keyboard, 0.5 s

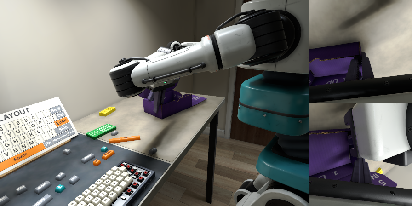R -30 281 874, -46 85 -24, -75 -52 -41, 0. L 0 326 833, -15 97 21, -76 2 -65, 8. Base. Camera 367, -1 33 94, 100 4 0

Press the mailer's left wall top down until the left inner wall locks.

R> f7 w1 L> f3 x2
